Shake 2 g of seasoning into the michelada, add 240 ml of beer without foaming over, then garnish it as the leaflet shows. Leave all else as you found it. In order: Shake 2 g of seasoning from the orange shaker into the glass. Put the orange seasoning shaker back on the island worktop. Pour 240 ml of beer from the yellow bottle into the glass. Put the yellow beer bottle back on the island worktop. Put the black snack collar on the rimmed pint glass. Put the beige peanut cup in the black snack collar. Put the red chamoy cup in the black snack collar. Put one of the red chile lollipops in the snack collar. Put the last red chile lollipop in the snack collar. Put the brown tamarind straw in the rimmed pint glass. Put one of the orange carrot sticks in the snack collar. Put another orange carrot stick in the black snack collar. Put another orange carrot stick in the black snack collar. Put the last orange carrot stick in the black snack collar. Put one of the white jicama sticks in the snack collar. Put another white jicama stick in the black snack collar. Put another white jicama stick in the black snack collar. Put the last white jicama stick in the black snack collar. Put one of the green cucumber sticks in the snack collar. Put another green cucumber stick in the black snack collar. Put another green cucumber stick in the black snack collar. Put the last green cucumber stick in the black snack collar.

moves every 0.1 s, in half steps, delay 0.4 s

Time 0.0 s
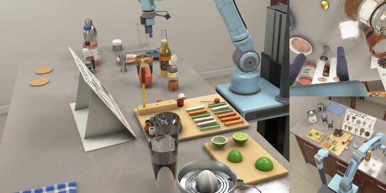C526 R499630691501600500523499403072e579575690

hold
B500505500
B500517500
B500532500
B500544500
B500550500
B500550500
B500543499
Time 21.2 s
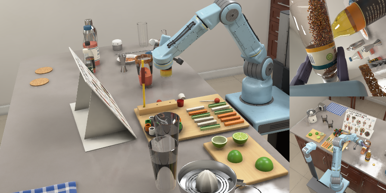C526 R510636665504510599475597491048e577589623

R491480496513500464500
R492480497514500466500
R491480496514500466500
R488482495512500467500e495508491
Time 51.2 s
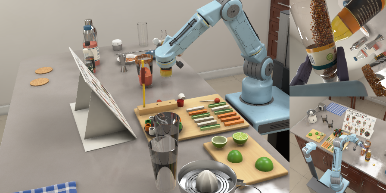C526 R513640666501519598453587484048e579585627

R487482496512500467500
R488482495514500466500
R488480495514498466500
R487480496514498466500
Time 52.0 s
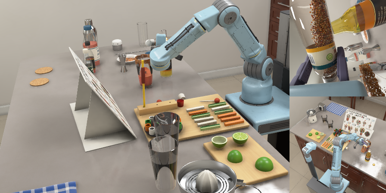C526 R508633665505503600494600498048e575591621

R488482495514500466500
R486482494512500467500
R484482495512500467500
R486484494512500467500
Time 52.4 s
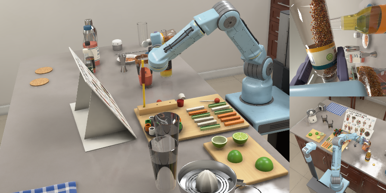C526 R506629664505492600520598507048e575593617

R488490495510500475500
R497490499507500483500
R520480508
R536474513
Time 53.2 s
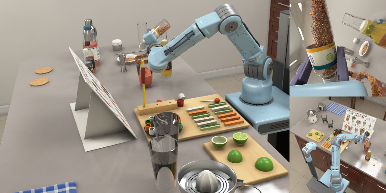C526 R507621665500480598550585517048e578593614

R512492505
R473518491499500498500
R488508495
R525482510
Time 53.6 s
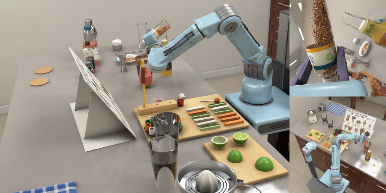C526 R507621664500480598550585517048e578593614

R509492504
R473518491
R491506496
R528482510
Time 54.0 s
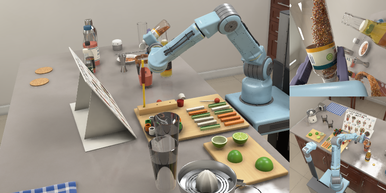C526 R507621665500480598551584517048e578593615

R511492503
R470520491
R469526489499500507500
R497514499495500516500
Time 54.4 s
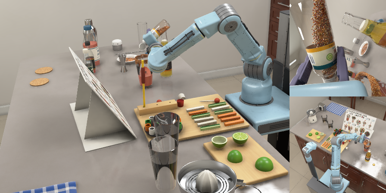C526 R507621664500480598551584517048e578593615

R512508505490500525500
R513514504489500531500
R516516505488500533500
R514516506488500533500
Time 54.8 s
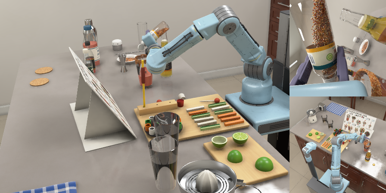C526 R503625663501482598546587516048e574596613

R512518505488500533500
R509520504488500533500
R508520503486500534500
R509520504486500534500e501486524
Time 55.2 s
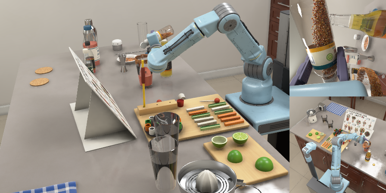C526 R506628664504491599523597508048e575594616

R512520505486500534500e502484526
R512518505488500533500e505484522
R513518503488500533500
R513518504486500534500
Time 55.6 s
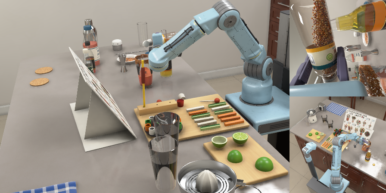C526 R508633665505501600497600499048e575591620

R512516505488500533500
R512516505487500531500
R510512502490500525500
R506508504493502517500
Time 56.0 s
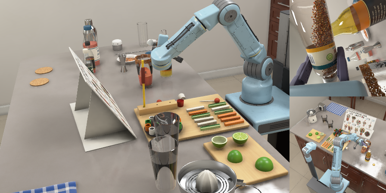C526 R511637666504511599472595490048e577588625

R503504501497500508500
R500502500499500503500
hold
hold
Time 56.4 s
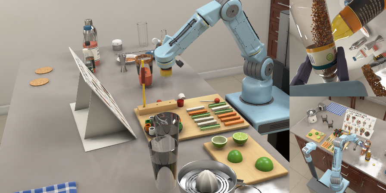C526 R513639666501518598454587484048e579585628

hold
hold
hold
hold
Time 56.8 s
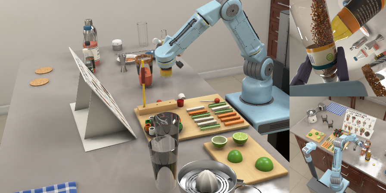C526 R513640666501519598453587484048e579585628

hold
hold
R503502501497500508500
R505506502493500517500
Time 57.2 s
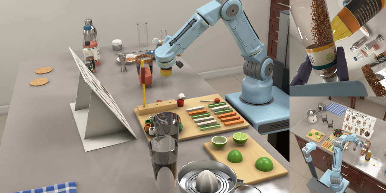C526 R513640666501519598453587484048e579585628

R511510503490500525500
R513514503488500533500
R513516495488502538500
R512518485487504536500
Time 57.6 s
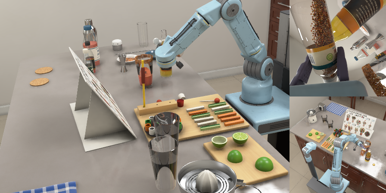C526 R513640667500521598448583482048e579584629

R509516469489504535500
R503514458490506537500
R498512449490506537500
R497512445490506537500
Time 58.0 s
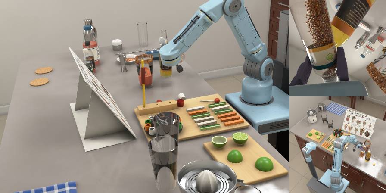C526 R516644665494528596427565477048e582582632

R497512445489506535500
R494512445487506536500
R494512449490506537500
R496518453490506537500
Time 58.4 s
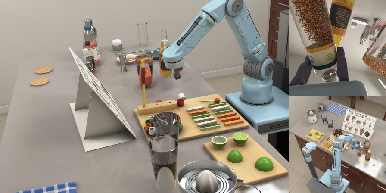C526 R516647655490533594411540476048e583582629

R497532463491504531500
R497538477492504524500
R497536490
R499528498499500503500
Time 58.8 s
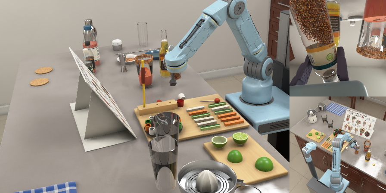C526 R515650644484537592403512479048e583584625

R501516502
hold
hold
R499502498500500500516
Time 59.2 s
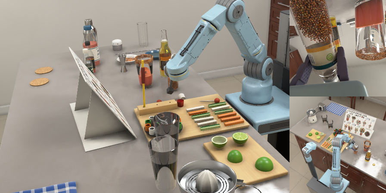C526 R514658641482537591402500480048e580587622

R496500497
R492500497
R491498500
R494500501
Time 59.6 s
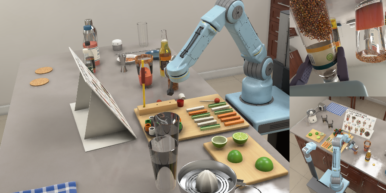C526 R514658641482537591402500480055e580587622

hold
hold
hold
hold
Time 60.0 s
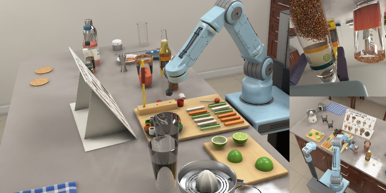C526 R513658641482537591402500480064e579588622

hold
hold
R503486485
R505472470
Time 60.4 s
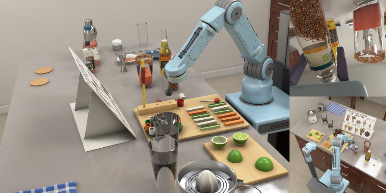C526 R513658641482537591402500480064e579588622

R509460457
R513458455500498500500
R526468455500484500500
R543482465502470499504
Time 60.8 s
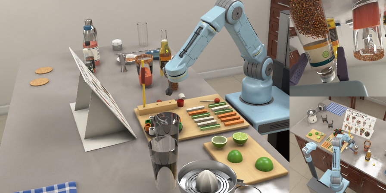C526 R514654636482537591402500480064e580587621

R561500491504460498500
R571512520504458498507
R564508550502460499500
R546498571500462500500
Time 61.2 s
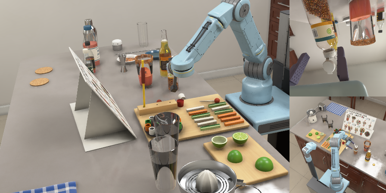C526 R519648628471537588405501469064e588583621

R520494587499466498500
R497494589497470499500
R476498589497470499500
R470502581497472499500
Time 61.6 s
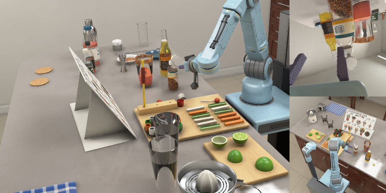C526 R532649638446536576419502441071e603573636

R469504561497480499500
R472506537498490501500
R484504517
R494500505500498500500
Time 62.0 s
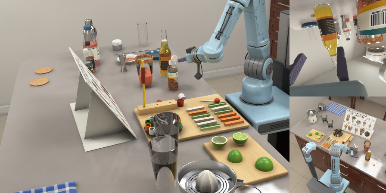C526 R528649658429538560436501423071e610569651

hold
hold
hold
hold
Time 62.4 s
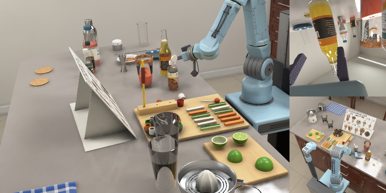C526 R525650662427538557439500421071e610569653

R497500499
hold
hold
hold
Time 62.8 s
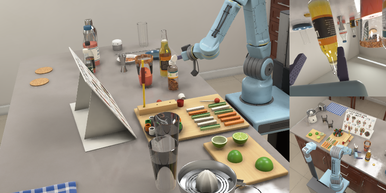C526 R525650662427538557439500421071e610568653

R487506509
R473512521
R458518533
R451518541
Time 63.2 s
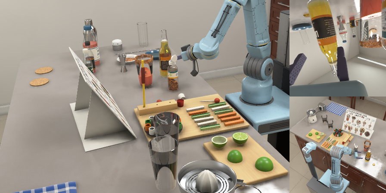C526 R524650662427538557439500421071e610569653

R451518541
R456516536
R464512530
R473508523500500500491
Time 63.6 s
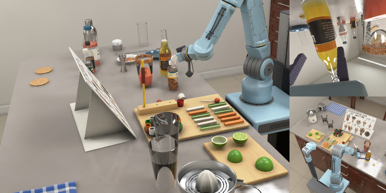C526 R515653669427538557439500421071e603570650

R488504515
R499502507500500500477
R504500503500500500500
R503500501
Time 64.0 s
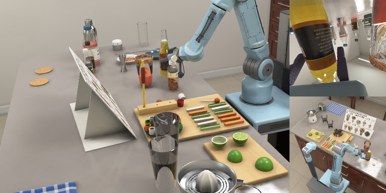C526 R508656675427538557439500421064e595572649

hold
hold
hold
R501478502502500499500
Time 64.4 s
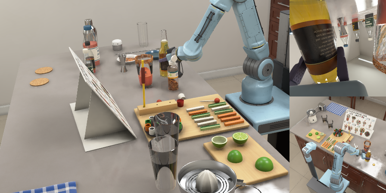C526 R508656676427538557439500421060e595572649

R499460503505496497500
R498462505512488492500
R496480509519480484500
R492492511524478481500
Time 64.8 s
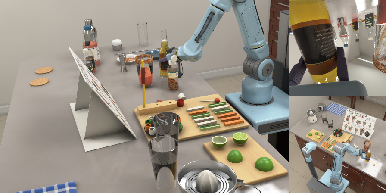C526 R508655676427538557439500421060e596572650

R492498515524476481500
R490502516524476481500
R493502517524478481500
R492502515524478481500
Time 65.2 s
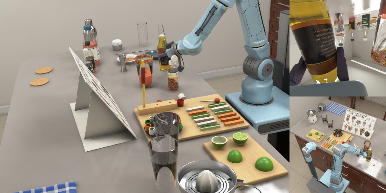C526 R507650678424539552450516415060e601570653

R493502517522476482500
R496502518522476482500
R498500517524478481500
R498496514527484482500
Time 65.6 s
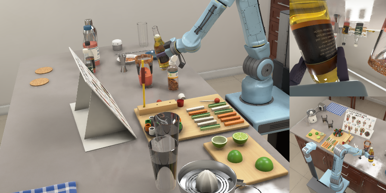C526 R505651682421543544472539412060e601570655

R502492512529490483500
R504492507532494484500
R505496504534498483500
R501502502534500483500
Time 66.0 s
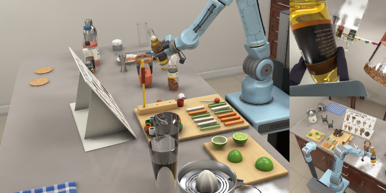C526 R504651685422547541491557418060e601570657

R499504498535500484500
R499504498535500484500
R501500497533500485500
R502498499528500488500
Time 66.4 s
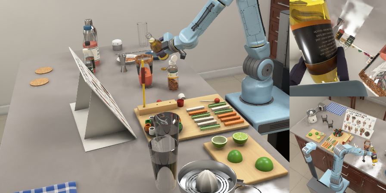C526 R505651686427547550500573432060e600571654

R500498500520500490500
hold
hold
R502498499
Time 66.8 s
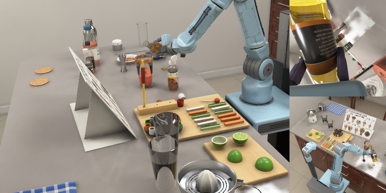C526 R505652686432542561510587452060e596572649

R502498499503500501500
hold
hold
hold
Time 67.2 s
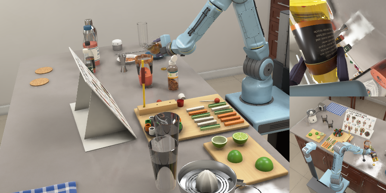C526 R504652686433541561512588454060e595573648

hold
hold
hold
hold
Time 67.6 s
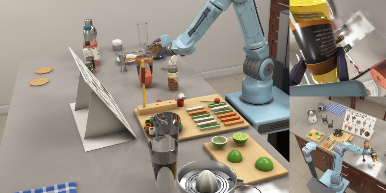C526 R505652686433541562512588454060e595573648

R503492505515500494500
R505488509528500488500
R505486509524500490500
R503488505514500493500
